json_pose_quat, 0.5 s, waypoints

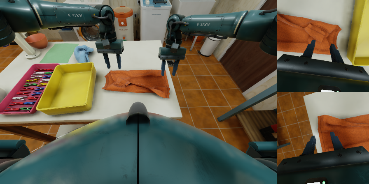R 480 -152 982, -38 0 -92, -1 100 1, 46. L 512 123 1002, -21 -2 -98, 10 99 -4, 46. Base. Head 0 55. Camera 101 0 1356, 57 0 -82, 0 -100 0
{"right": {"position": [0.480, -0.152, 0.982], "rotation": [0.196, 0.008, -0.981, -0.003], "gripper": 0.046}, "left": {"position": [0.512, 0.123, 1.002], "rotation": [0.105, -0.055, -0.993, 0.017], "gripper": 0.046}, "base": [0.000, 0.000, 0.000], "head": [-0.002, 0.960]}

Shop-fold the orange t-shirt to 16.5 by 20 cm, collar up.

{"right": {"position": [0.493, -0.159, 1.009], "rotation": [0.089, 0.009, -0.996, -0.007]}, "left": {"position": [0.508, 0.137, 1.027], "rotation": [0.048, 0.009, -0.999, 0.007]}, "head": [-0.003, 0.959]}
